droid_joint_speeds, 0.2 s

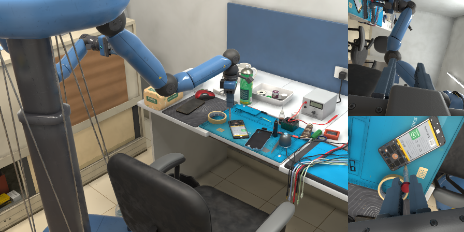R joints 53 28 78 0 -106 -138, 394 -625 875, 0 0 -100, -100 8 0, 16. L joints -14 22 87 92 -96 19, 472 -111 1097, -35 -94 -1, -1 0 100, 35. Torso joints 686. Base. Camera -1325 -737 1774, 85 19 -49, 19 -98 -4

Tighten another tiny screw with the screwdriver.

[-0.01, -0.01, 0.02, -0.01, 0.00, 1.99, 1.00, 0.00, -0.01, 0.01, 0.00, 0.00, 0.00, 0.63, 0.000, 0.000, 0.000, 0.00]
